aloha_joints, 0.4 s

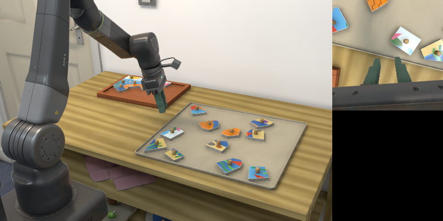R joints -1 33 96 -15 48 80, 530 -95 86, 8 -19 -98, -93 -36 0, 28. Torso joints 408. Base. Camera -525 -791 683, 76 49 -44, 52 -85 -5
[-0.023, 0.573, 1.679, -0.266, 0.831, 1.398, 0.26, 0.408, 0.000, 0.000, 0.000]

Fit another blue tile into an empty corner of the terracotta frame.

[0.071, 0.599, 1.764, -0.367, 0.751, 1.611, 0.26, 0.408, 0.000, 0.000, 0.000]
